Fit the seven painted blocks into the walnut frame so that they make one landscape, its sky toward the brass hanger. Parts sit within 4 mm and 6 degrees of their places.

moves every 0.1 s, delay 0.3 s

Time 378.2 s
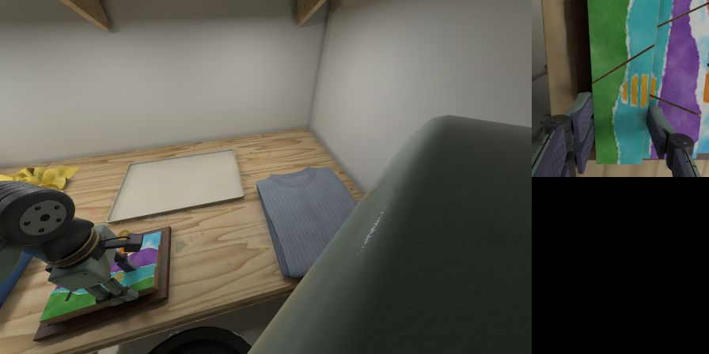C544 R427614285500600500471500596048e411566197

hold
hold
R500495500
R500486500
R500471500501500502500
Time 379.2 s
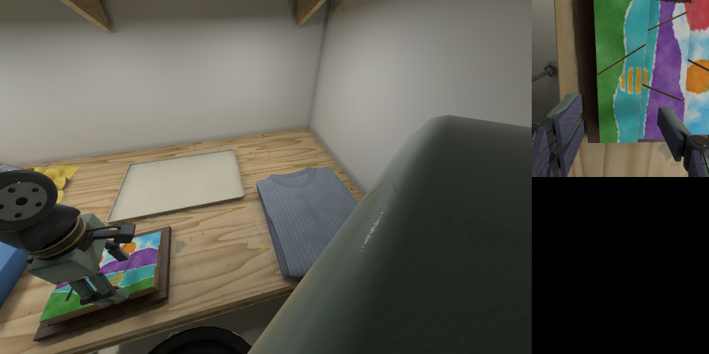C544 R427599285496600503471496596069e414558197

R500487501
hold
hold
hold
hold
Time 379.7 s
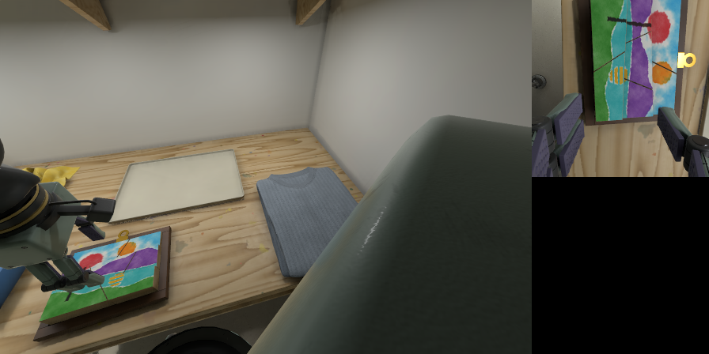C544 R427584285486599510472486595069e416553196

hold
hold
hold
hold
hold
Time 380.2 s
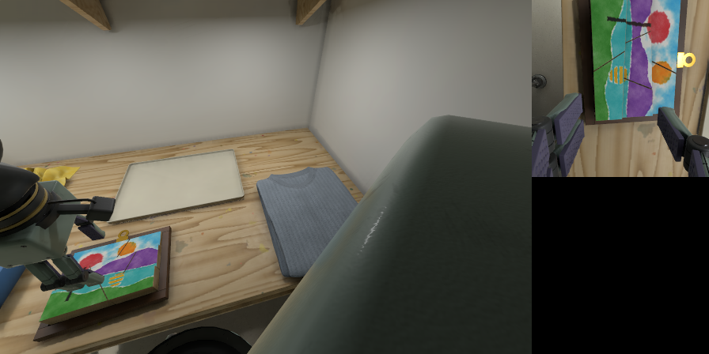C544 R427584285486599510472486595069e416553196

hold
hold
hold
hold
hold
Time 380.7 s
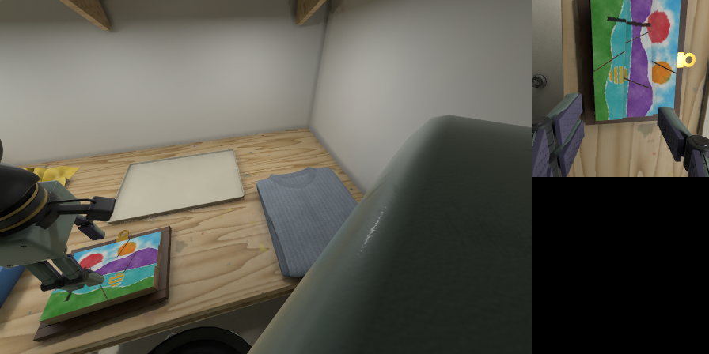C544 R427584285486599510472486595069e416553196

done
